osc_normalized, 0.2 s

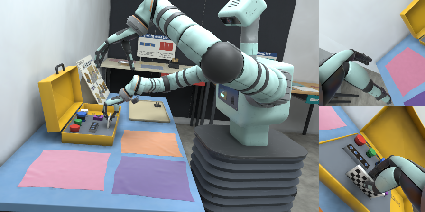R 554 -208 78, 11 -5 -99, 99 -8 11, 1, tips 13 30 104, 17 44 105, 4 43 105. L 548 154 372, 0 0 -100, -100 0 0, 81, tips 13 10 103, 18 -89 104, 3 -90 105. Base. Camera 566 955 488, -19 -94 -28, -98 17 11

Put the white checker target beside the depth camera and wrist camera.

[0.000, 0.001, -0.016, 0.000, 0.000, 0.000, 1.00, 0.000, 0.000, 0.000, 0.000, 0.000, 0.000, 0.000, 0.000, 0.000, 0.000, 0.000, 0.000, 0.000, 0.000, 0.000, -1.00, 0.000, 0.000, 0.000, 0.000, 0.000, 0.000, 0.000, 0.000, 0.000, 0.000, 0.000, 0.000]
